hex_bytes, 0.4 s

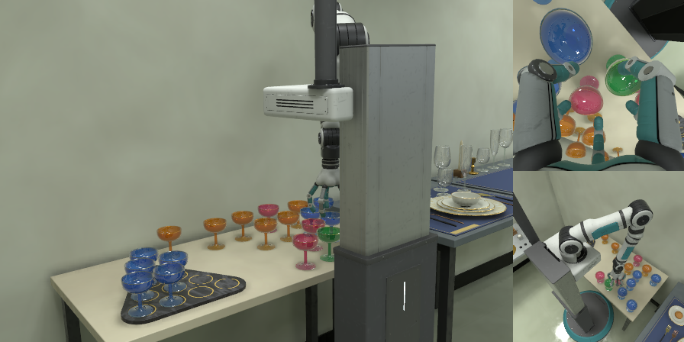R 241 500 1731, -1 100 0, -92 -1 -38, 100, tips 0 -58 146, 55 -18 146, 34 47 146, -34 47 146, -55 -18 146. Base. Camera 1398, -1 20 98, 100 3 0

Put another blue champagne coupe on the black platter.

7FF44E92E7F98018005D9800800800800800800800800800800800800800800800800800800
